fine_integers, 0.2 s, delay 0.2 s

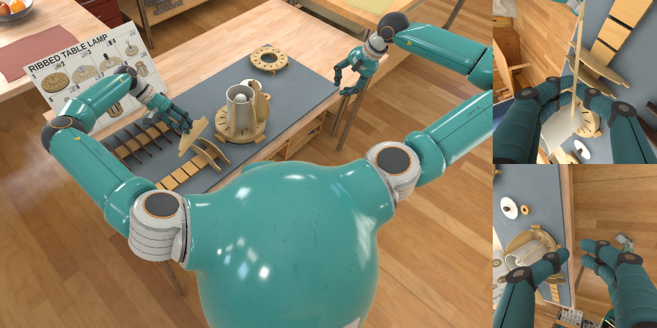R 426 -339 296, 25 20 -95, -82 -49 -31, 13, tips 0 -16 146, 12 15 147, -12 15 147. L 487 154 161, -34 -60 -72, 44 57 -69, 0, tips 0 8 145, 12 -8 147, -12 -8 146. Base. Camera -249 160 953, 56 -17 -81, -25 -97 2
42615,-33857,29566,-24753,13935,-1727,1316,0,-1555,14565,1152,1473,14719,-1152,1470,14686,48701,15390,16095,-8491,-26474,10980,0,0,789,14524,1152,-767,14676,-1152,-845,14610,0,0,0

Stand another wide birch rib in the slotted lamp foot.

42605,-33845,29573,-24755,13936,-1727,1266,0,-1558,14563,1152,1474,14714,-1151,1473,14681,51456,13930,16026,2481,-24612,13515,0,0,-495,13901,1151,245,14217,-1151,26,14213,13,-16,3
